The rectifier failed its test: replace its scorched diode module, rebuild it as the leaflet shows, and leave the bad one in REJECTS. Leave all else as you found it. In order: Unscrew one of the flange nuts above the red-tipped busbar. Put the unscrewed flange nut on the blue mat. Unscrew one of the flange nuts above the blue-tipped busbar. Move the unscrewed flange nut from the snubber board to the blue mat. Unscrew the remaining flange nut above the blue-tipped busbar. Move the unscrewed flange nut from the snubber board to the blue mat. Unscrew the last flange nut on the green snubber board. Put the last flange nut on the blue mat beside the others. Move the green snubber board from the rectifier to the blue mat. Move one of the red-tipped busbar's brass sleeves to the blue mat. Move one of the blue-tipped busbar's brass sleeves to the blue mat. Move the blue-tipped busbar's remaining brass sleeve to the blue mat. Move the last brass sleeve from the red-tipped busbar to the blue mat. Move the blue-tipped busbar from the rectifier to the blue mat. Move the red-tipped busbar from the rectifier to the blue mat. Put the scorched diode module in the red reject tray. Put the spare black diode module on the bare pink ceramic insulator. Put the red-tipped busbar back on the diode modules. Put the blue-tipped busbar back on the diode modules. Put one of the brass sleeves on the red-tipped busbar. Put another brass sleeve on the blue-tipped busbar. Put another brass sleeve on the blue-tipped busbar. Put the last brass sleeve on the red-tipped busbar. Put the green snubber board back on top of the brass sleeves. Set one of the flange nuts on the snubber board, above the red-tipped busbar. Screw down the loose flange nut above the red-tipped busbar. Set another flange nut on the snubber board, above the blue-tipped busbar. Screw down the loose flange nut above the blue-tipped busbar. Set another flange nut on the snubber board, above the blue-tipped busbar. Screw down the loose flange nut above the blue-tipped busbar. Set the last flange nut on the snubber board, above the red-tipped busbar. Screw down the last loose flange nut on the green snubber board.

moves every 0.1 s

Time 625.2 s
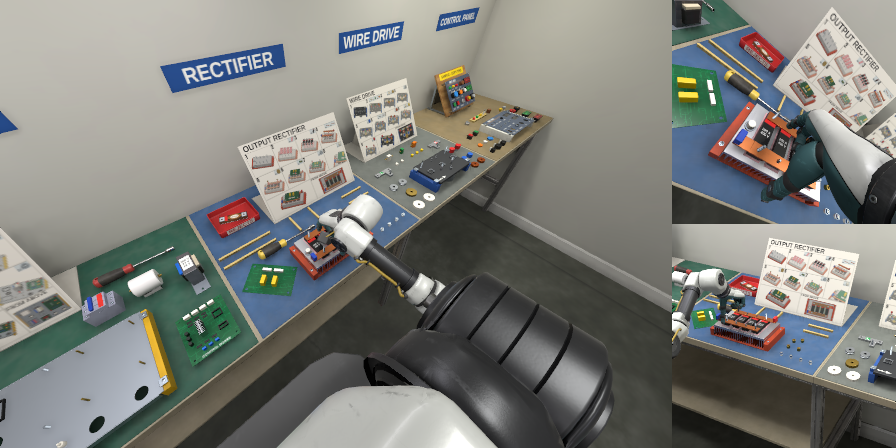C547 R497647369499600502436497577072t515488623i515606624m506545577r490540566l479539559e567621295 E460548

Rm500499497
R502498505501501500500t500515501i500488502
R508497515501503500500t500517500
R514495525500504500500t500515497i500486499
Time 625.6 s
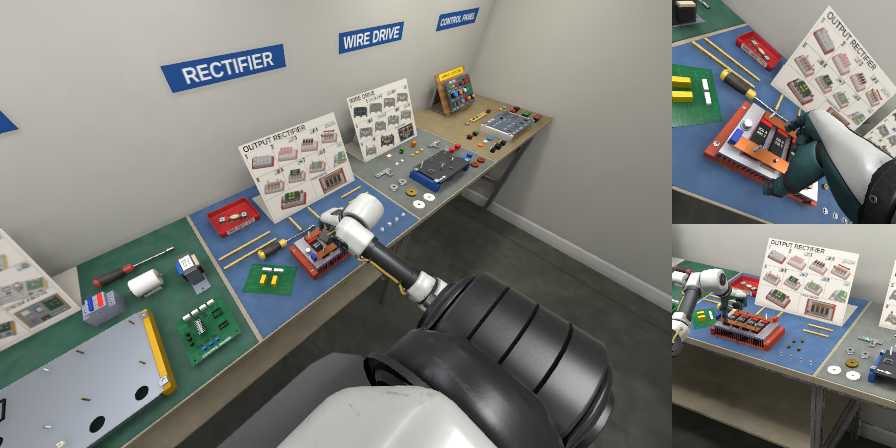C547 R499646372499600503438497578055t515500624i515596626m506544574r490540566l479539559e569620297 E460548

R518494531500505500500t500510491i500489491
R520494533500505500500t501511484i500488484
R520494534500506500500t501510486i501490485
R520493535500506500500t501511491i501490491
